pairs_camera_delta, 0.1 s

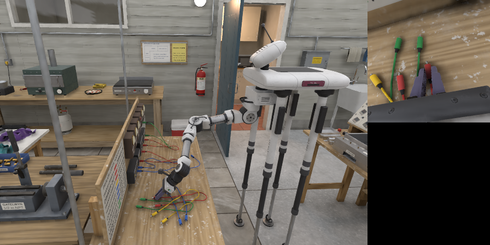R -150 421 1284, -65 73 22, -7 -35 93, 13. Base. Camera 889, 1 -93 -37

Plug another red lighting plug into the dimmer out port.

position x=+0 y=-4 z=-3 rotation rx=-0.3 ry=+0.0 rz=-0.3 grip=-13 | base forward=+0 left=+0 turn_left=+0.0
